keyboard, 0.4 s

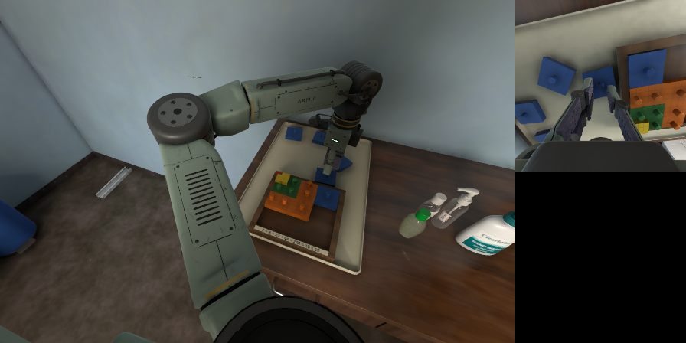R 209 451 450, 0 100 0, -54 0 -84, 23. Base. Camera 516, 0 73 69, 100 0 0

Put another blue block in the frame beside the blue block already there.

> a1 f22 w1 x15
